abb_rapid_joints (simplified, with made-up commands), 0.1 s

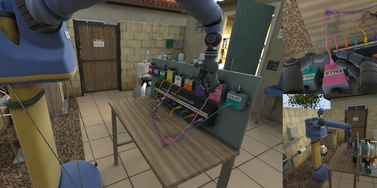R joints 107 49 -119 83 -74 11 44, 859 -490 318, 4 -2 -100, 19 98 -1, 31, tips 0 -27 159, 15 25 160, -15 28 160. Torso joints 868. Base. Camera 278 -1074 550, 31 89 -33, 94 -33 2
MoveAbsJ [107.5,48.9,-119.0,83.1,-74.4,10.8,44.4], v10, fine, tool0;
g_MoveTo 31.2;
Set_thumb [0.0,-27.2,158.9];
Set_index [15.2,25.4,159.7];
Set_middle [-15.2,27.6,159.8];
Set_torso [867.6];
Set_base [0.0,0.0,0.0];

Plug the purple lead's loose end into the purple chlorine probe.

MoveAbsJ [109.3,52.7,-119.6,90.0,-75.5,10.0,64.9], v300, fine, tool0;
g_MoveTo 30.1;
Set_thumb [0.0,-26.9,159.1];
Set_index [15.2,25.8,159.6];
Set_middle [-15.2,25.9,159.8];
Set_base [0.1,0.0,0.0];
